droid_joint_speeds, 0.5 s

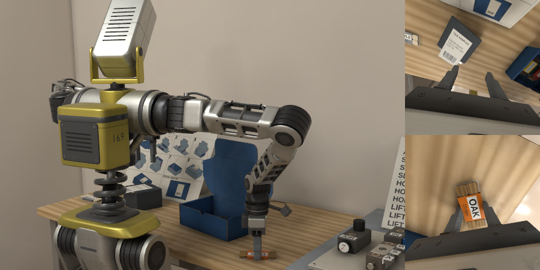R joints 79 91 -133 128 50 -51 118, 201 -360 13, 0 0 -100, -91 -40 0, 45. L joints 97 50 -102 114 91 -82 61, 401 193 203, 0 0 -100, -4 -100 0, 62. Torso joints 476. Base. Camera -1141 -1015 617, 84 52 -17, 52 -85 -2

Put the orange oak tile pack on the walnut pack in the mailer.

[0.00, 0.30, 0.50, 0.33, 0.35, -0.44, -0.30, 0.62, -0.01, 0.00, 0.01, 0.00, -0.01, 0.00, 0.00, 0.43, 0.002, 0.000, 0.000, 0.000]
